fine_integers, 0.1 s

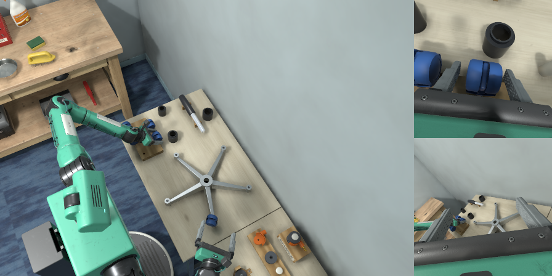R 429 -245 531, 66 71 -23, 64 -70 -32, 110. L 507 489 27, 72 -2 -69, -2 -100 0, 75. Base. Camera 182 -493 1781, 28 41 -87, 86 -51 4
42910,-24451,53083,-19765,-4951,-13583,11000,50734,48917,2726,28833,-295,12250,7539,0,0,0

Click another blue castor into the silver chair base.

42889,-24474,53078,-19758,-4940,-13579,11000,50853,48907,2370,28846,-293,12247,7539,-6,8,3
